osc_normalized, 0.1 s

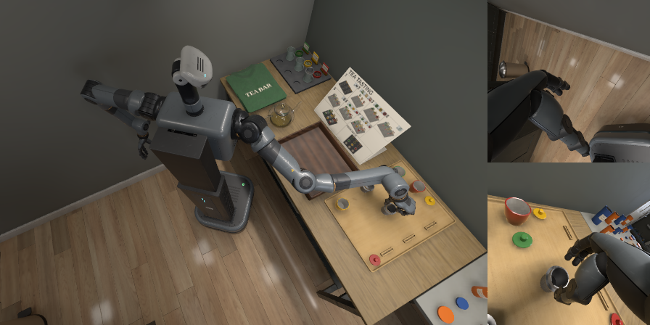R -23 -908 945, -2 1 -100, -22 -97 0, 57, tips 17 10 124, 27 83 125, 6 84 125, -13 40 66. L 96 473 682, -15 -50 -85, 44 -80 40, 96, tips 17 13 122, 29 -106 123, 6 -107 125, -18 -107 121. Base. Camera -420 -333 2000, 39 13 -91, 24 -97 -4

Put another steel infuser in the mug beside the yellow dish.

[0.003, -0.003, -0.040, 0.000, 0.000, 0.000, -0.19, 0.000, 0.000, 0.000, 0.000, 0.000, 0.000, 0.000, 0.000, 0.000, 0.000, 0.000, 0.000, 0.000, 0.000, 0.000, 0.000, 0.000, 0.000, -1.00, 0.000, 0.000, 0.000, 0.000, 0.000, 0.000, 0.000, 0.000, 0.000, 0.000, 0.000, 0.000, 0.000, 0.000, 0.000]
